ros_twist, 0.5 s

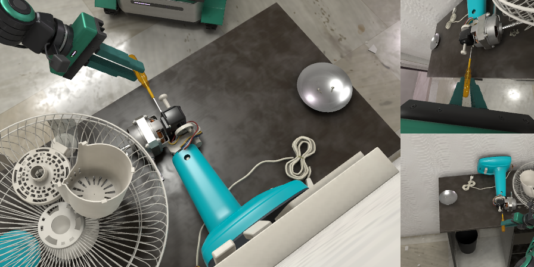R 974 148 40, -14 68 -72, 48 -59 -65, 17. Camera 1404 372 901, -34 -6 -94, -17 98 0

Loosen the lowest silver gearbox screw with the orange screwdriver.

twist: {linear: {x: 0.003, y: -0.004, z: -0.008}, angular: {x: 0.80, y: 0.66, z: 0.01}}
gripper: {position: 0.008}
